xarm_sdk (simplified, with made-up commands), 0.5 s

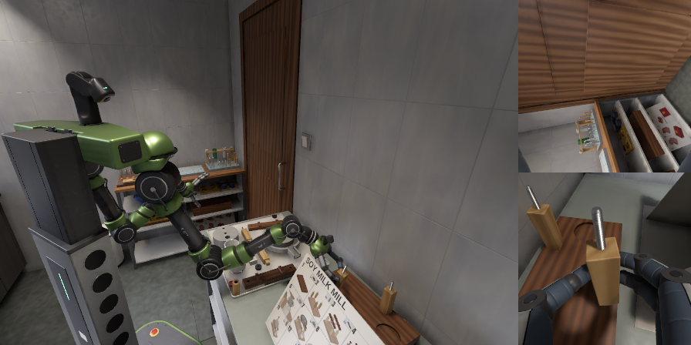R 316 -787 150, -42 -73 -55, -90 42 12, 23, tips 0 -20 144, 12 20 146, -12 20 146. L 598 57 187, 90 -28 -33, -30 14 -94, 126, tips 0 103 127, 12 -102 129, -12 -102 129. Base. Camera -405 -867 805, 82 45 -36, 48 -88 -1
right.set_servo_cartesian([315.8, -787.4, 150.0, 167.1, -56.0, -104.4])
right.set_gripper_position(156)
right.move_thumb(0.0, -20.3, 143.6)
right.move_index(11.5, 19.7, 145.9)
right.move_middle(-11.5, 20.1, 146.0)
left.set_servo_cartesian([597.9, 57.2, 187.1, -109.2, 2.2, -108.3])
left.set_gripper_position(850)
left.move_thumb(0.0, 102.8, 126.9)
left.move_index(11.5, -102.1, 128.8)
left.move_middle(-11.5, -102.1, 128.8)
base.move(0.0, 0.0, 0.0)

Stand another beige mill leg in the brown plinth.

right.set_servo_cartesian([257.0, -870.4, 138.3, 182.8, -67.3, -127.2])
right.set_gripper_position(57)
right.move_thumb(0.0, 11.7, 127.1)
right.move_index(11.5, -7.6, 133.7)
right.move_middle(-11.5, -7.8, 133.0)
left.move_thumb(0.0, 102.8, 127.1)
left.move_index(11.5, -102.4, 128.6)
left.move_middle(-11.5, -102.4, 128.6)
